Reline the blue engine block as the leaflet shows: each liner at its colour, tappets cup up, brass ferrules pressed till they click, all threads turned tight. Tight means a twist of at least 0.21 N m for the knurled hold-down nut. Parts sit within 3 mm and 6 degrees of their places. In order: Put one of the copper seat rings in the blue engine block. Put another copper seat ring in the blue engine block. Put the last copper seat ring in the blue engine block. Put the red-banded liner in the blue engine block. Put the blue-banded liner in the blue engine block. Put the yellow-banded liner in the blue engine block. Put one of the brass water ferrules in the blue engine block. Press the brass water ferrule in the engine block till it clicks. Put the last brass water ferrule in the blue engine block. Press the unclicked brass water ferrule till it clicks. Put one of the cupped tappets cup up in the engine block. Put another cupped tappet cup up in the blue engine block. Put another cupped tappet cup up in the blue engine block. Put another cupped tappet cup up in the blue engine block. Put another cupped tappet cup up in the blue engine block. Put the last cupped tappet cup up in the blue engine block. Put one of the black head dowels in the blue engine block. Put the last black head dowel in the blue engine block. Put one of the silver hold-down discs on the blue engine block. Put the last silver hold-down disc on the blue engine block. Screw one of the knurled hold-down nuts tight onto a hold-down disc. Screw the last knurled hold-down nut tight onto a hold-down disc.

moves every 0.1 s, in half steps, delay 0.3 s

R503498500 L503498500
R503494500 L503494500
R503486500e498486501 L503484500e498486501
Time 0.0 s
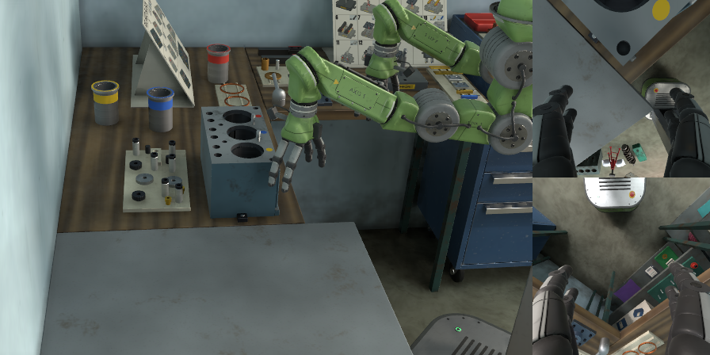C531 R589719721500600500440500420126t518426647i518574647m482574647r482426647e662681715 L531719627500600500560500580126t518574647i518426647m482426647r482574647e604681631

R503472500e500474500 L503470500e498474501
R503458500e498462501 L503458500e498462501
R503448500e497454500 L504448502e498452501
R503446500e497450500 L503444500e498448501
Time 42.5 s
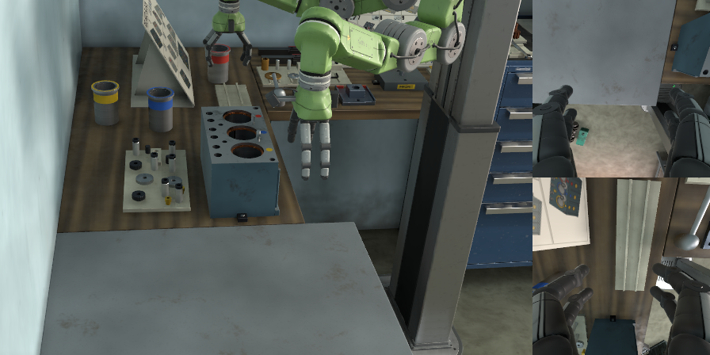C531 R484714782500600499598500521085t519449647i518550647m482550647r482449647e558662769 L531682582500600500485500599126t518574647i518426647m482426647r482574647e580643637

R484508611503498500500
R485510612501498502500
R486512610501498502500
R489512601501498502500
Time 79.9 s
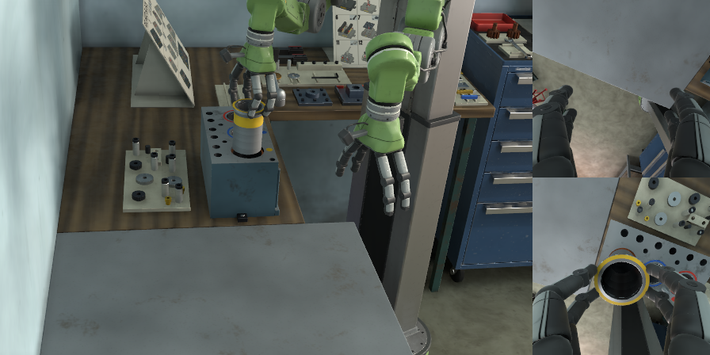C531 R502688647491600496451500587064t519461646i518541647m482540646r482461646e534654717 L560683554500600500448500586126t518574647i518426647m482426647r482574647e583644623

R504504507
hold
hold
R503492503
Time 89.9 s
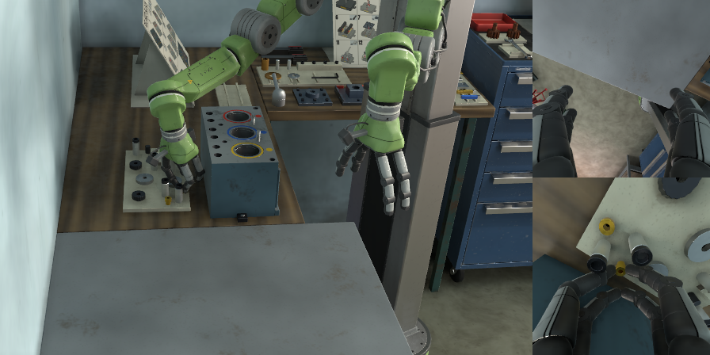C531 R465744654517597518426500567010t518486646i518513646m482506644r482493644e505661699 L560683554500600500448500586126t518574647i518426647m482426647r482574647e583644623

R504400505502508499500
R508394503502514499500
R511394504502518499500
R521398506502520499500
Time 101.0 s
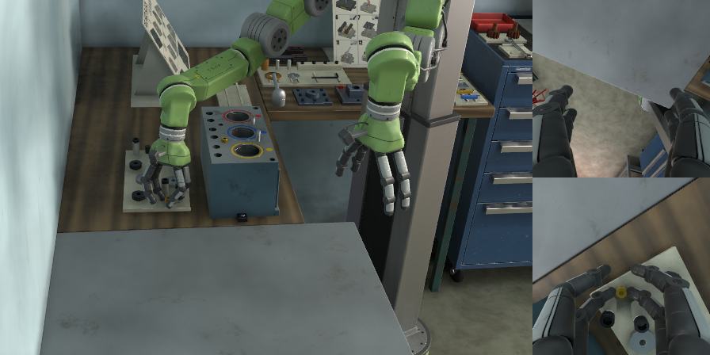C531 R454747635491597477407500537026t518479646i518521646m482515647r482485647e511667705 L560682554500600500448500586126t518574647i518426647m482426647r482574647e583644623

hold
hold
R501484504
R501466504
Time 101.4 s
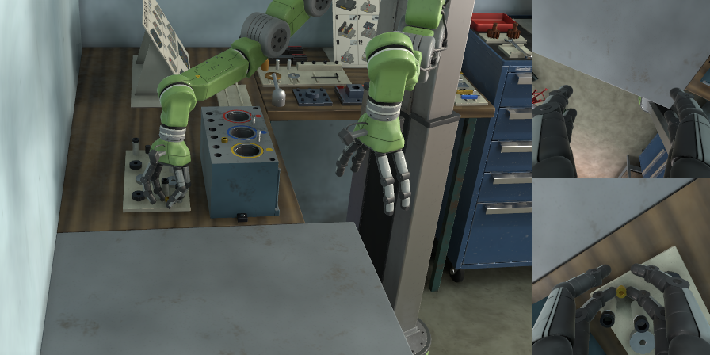C531 R455747635491597477407500537026t518479646i518521646m482514647r482486647e510667705 L560682554500600500448500586126t518574647i518426647m482426647r482574647e583644623

R500440503
R502420506
R511406517500502500500
R523402533
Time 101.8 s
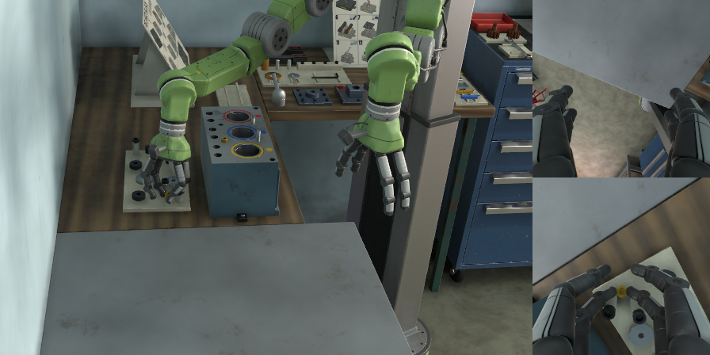C531 R454740635491597476407500537026t518479646i518521646m482514647r482486647e512666707 L560682554500600500448500586126t518574647i518426647m482426647r482574647e583644623

R534406550502502499500e532484538
R542416564502502499500e540484547
R551430575502502499500
R557444583502502499500
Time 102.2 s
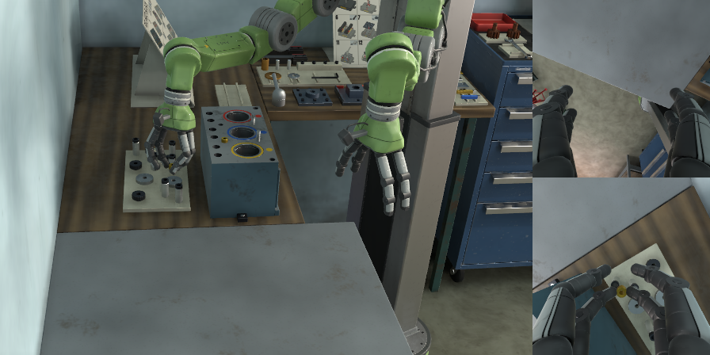C531 R458720641490597476408500538026t518479646i518521646m482514647r482486647e517663713 L560682554500600500448500586126t518574647i518426647m482426647r482574647e583644623

R564460587
R567476590503502497500
R564494585503504497500
R558508577
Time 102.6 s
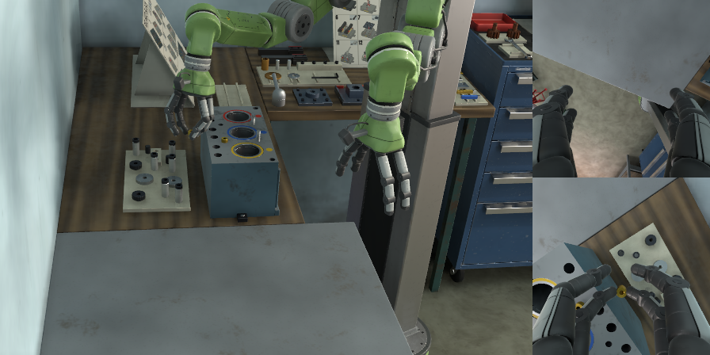C531 R470708658489596476408500539026t518479646i518521646m482514647r482486647e529663727 L560682554500600500448500586126t518574647i518426647m482426647r482574647e583644623

R544518557
R530518538
R516512518
hold
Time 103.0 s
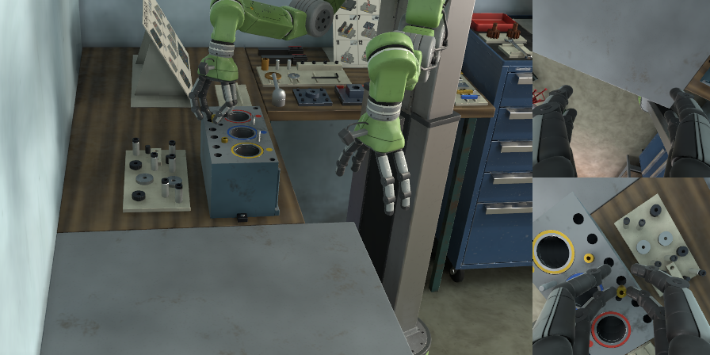C531 R481708673489597476409500541026t518479646i518521646m482514647r482486647e542664740 L560682554500600500448500586126t518574647i518426647m482426647r482574647e583644623

hold
R501500504
hold
R502504506
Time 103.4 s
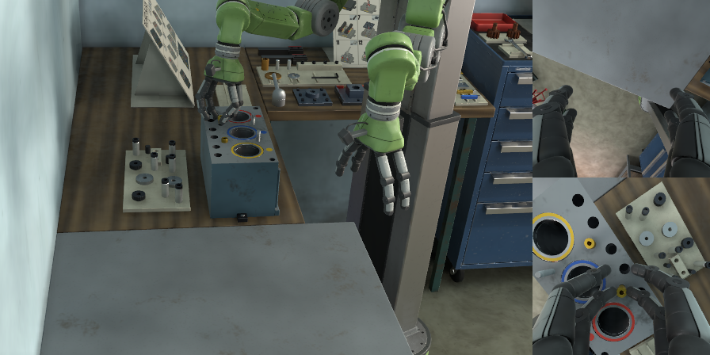C531 R483710675490597477409500541026t518479646i518521646m482514647r482486647e544664742 L559682554500600500448500586126t518574647i518426647m482426647r482574647e583644623

R504506507
R502506506
hold
hold
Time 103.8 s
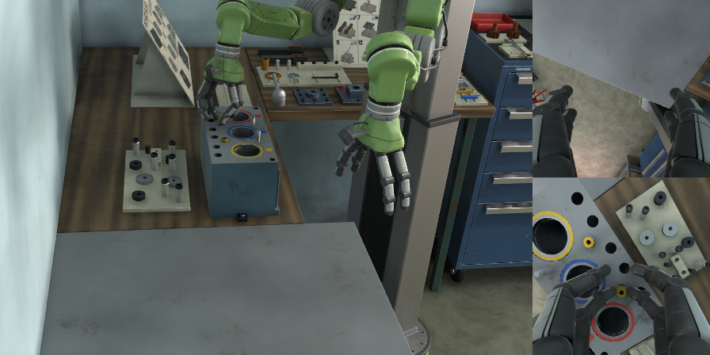C531 R483711676490597477409500541026t518479646i518521646m482514647r482486647e544665743 L560682554500600500448500586126t518574647i518426647m482426647r482574647e583644623

hold
R501498502
hold
hold
R500498503
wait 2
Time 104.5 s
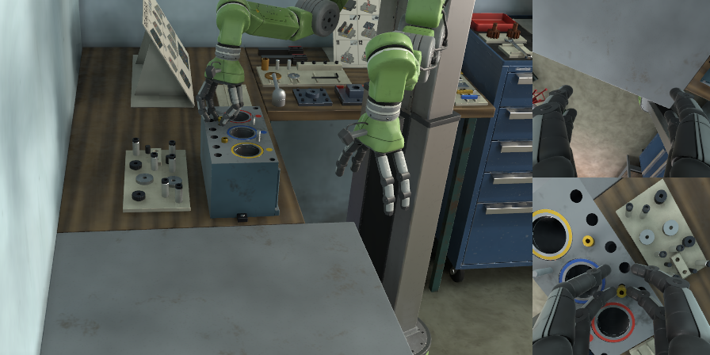C531 R483711676490597477409500541026t518479646i518521646m482514647r482486647e544665743 L560682554500600500448500586126t518574647i518426647m482426647r482574647e583644623

R501502502
R501506502
R500508503
R500508503
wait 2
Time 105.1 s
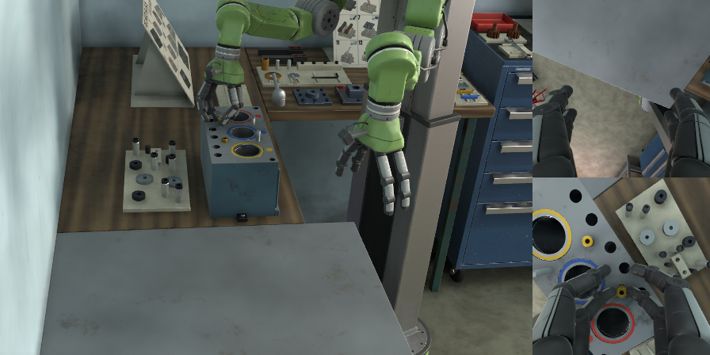C531 R483712675490597477409500541026t518479646i518521646m482514647r482486647e544665743 L560682554500600500448500586126t518574647i518426647m482426647r482574647e583644623

R503494503
R503486503
R501480502
R500480503
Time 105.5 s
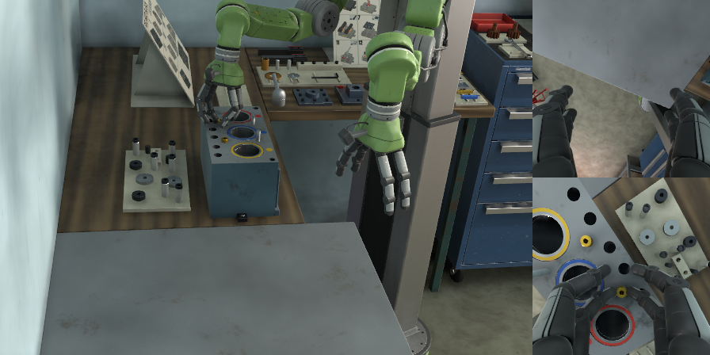C531 R483713675490597477409500541026t518479646i518521646m482514647r482486647e544665743 L560682554500600500448500586126t518574647i518426647m482426647r482574647e583644623

R500486503
hold
hold
hold
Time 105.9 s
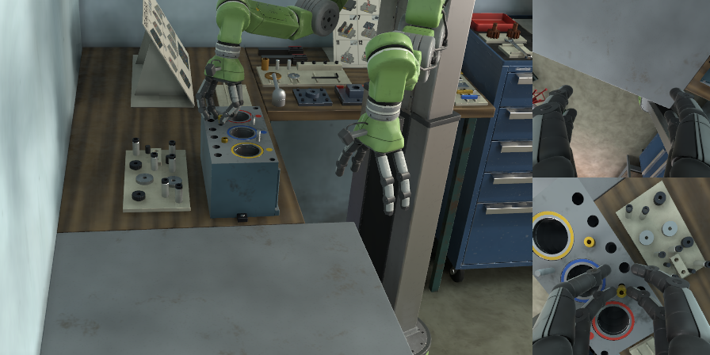C531 R483709676490597477409500541026t518479646i518521646m482514647r482486647e544664742 L560682554500600500448500586126t518574647i518426647m482426647r482574647e583644623

hold
R488492502500504500500
R473488502500506500500
R446488504500510500500
R423494508500514500500
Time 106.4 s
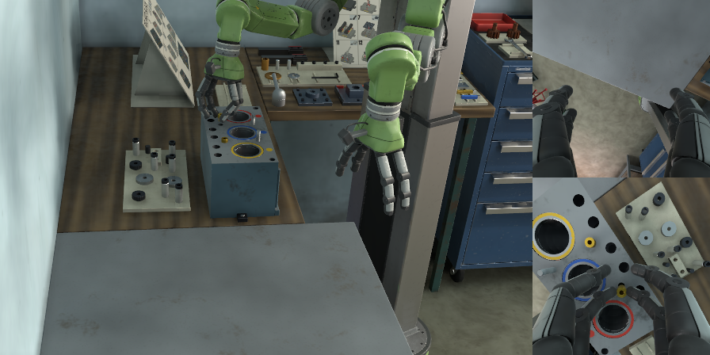C531 R482708675490597477409500542026t518479646i518521646m482514647r482486647e543664742 L560682554500600500448500586126t518574647i518426647m482426647r482574647e583644623

R405502515500518500500
R397512525500518503500
R398522535500520503500
R404532545500520503500
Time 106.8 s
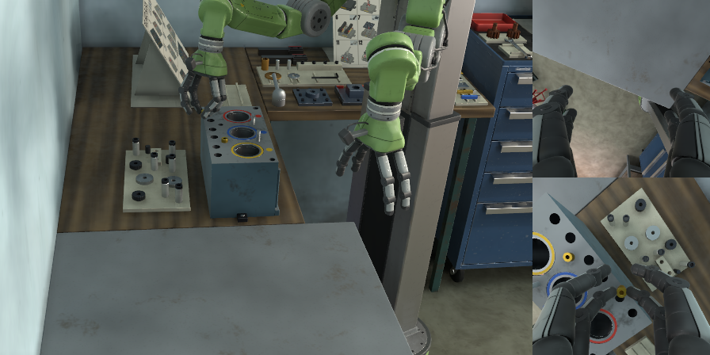C531 R467707676488597479414501550026t518479646i518521646m482514647r482486647e535663735 L560682554500600500448500586126t518574647i518426647m482426647r482574647e583644623

R415540557500520503500
R424546565498520501500
R436550576498520501500
R447554582500520503500
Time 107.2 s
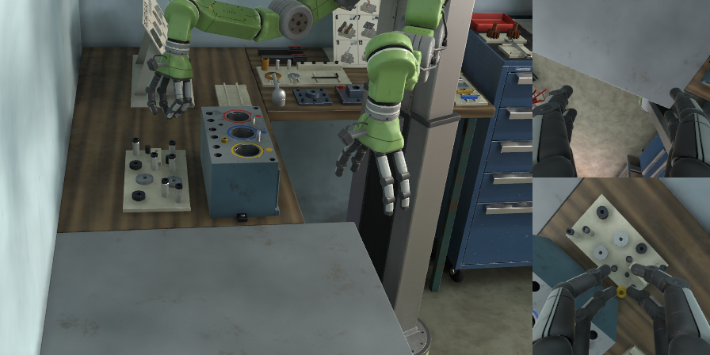C531 R446714685485597481421500562026t518479646i518521646m482514647r482486647e524664732 L560682554500600500448500586126t518574647i518426647m482426647r482574647e583644623

R460558589501520502500
R471558593501520502500
R484560595501520502500
R494558595500520503500
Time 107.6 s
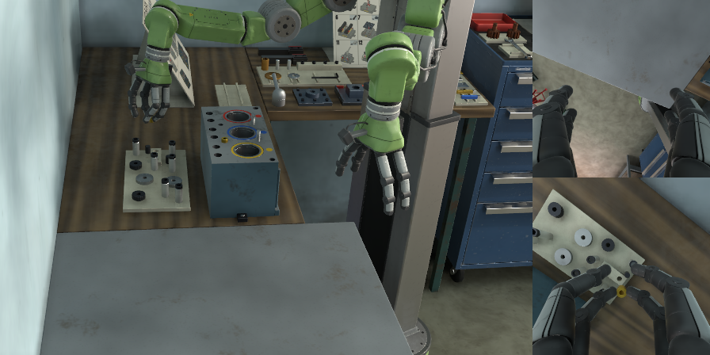C531 R434725701483597482431501572026t518479646i518521646m482514647r482486647e519667735 L560682554500600500448500586126t518574647i518426647m482426647r482574647e583644623

R506554590501520502500
R511548580501518502500
R514538559501512502500
R511528538501508502500
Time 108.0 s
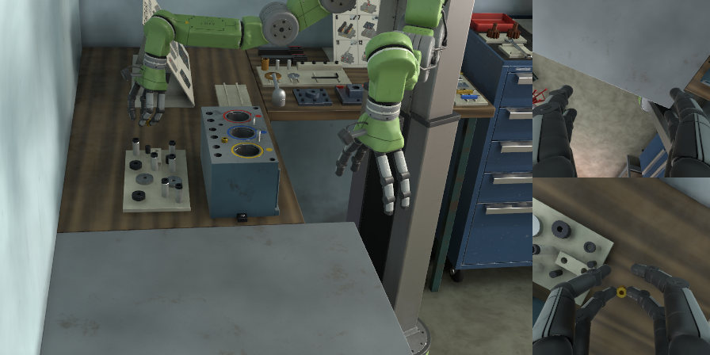C531 R432737720480597485442501582026t518479646i518521646m482514647r482486647e521671740 L560682554500600500448500586126t518574647i518426647m482426647r482574647e583644623

R506514519
hold
hold
hold
